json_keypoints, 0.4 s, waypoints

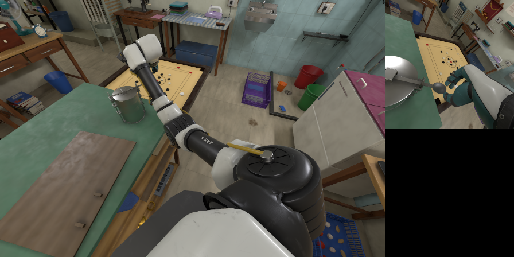R 661 -339 179, 5 -2 -100, 94 -35 5, 16, tips 15 31 124, 23 62 126, 6 62 126, -10 40 66, -21 39 60. Base. Camera 70 -57 586, 43 -44 -79, -69 -73 3
{"arm": {"points": [655.0, -336.9, 299.2, 644.0, -332.4, 178.4, 677.7, -345.1, 180.2], "thumb": [14.7, 31.2, 124.5], "index": [23.3, 62.4, 126.0], "middle": [6.0, 62.1, 125.8], "ring": [-9.7, 40.5, 66.1], "little": [-21.2, 38.9, 59.6]}, "base": [0.0, 0.0, 0.000]}

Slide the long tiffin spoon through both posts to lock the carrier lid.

{"arm": {"points": [655.6, -331.4, 291.8, 644.6, -327.0, 171.1, 678.2, -339.5, 172.9], "thumb": [14.9, 31.4, 124.4], "index": [23.1, 62.1, 126.1], "middle": [6.0, 62.2, 125.8], "ring": [-9.7, 39.9, 65.5], "little": [-20.6, 39.0, 59.7]}, "base": [-0.1, 0.0, -0.001]}
